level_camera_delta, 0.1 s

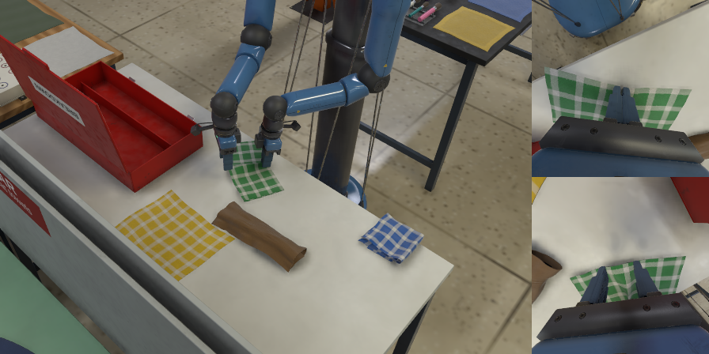R -93 1243 1262, 0 100 0, -27 0 96, 46. L 34 1287 1301, -10 99 -3, 27 0 -96, 4. Base. Camera 1305, 2 72 69, 100 -3 0

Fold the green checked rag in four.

R500500500 L502492501497500511496 B500500500
